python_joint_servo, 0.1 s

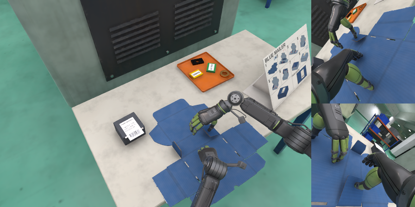R joints 69 12 -43 45 89 -72 -61, 638 -38 52, 7 25 -96, 22 94 26, 73, tips 15 4 125, 21 92 126, 4 92 125, -12 92 122, -27 93 108. L joints 50 22 -50 106 40 -84 29, 495 26 17, -2 -3 -100, -86 51 0, 96, tips 16 12 123, 21 -106 124, 5 -108 125, -13 -107 122, -28 -105 102. Torso joints 314. Base. Camera 223 414 989, 57 -29 -77, -52 -85 -6
right.servo_j([1.199, 0.210, -0.754, 0.777, 1.557, -1.259, -1.062])
right.gripper.move(0.073)
right.move_thumb(0.015, 0.004, 0.125)
right.move_index(0.021, 0.092, 0.126)
right.move_middle(0.004, 0.092, 0.125)
right.move_ring(-0.012, 0.092, 0.122)
right.move_little(-0.027, 0.093, 0.108)
left.servo_j([0.869, 0.386, -0.875, 1.847, 0.691, -1.459, 0.500])
left.gripper.move(0.096)
left.move_thumb(0.016, 0.012, 0.123)
left.move_index(0.021, -0.106, 0.124)
left.move_middle(0.005, -0.108, 0.125)
left.move_ring(-0.013, -0.107, 0.122)
left.move_little(-0.028, -0.105, 0.102)
torso.move(0.314)
base.move(0.000, 0.000, 0.000)

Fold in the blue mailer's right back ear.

right.servo_j([1.190, 0.282, -0.699, 0.837, 1.597, -1.289, -1.051])
right.move_thumb(0.016, 0.003, 0.124)
right.move_middle(0.004, 0.091, 0.125)
left.servo_j([0.871, 0.375, -0.886, 1.799, 0.725, -1.482, 0.484])
left.move_thumb(0.016, 0.011, 0.123)
left.move_index(0.022, -0.107, 0.124)
left.move_middle(0.004, -0.101, 0.128)
left.move_ring(-0.012, -0.107, 0.122)
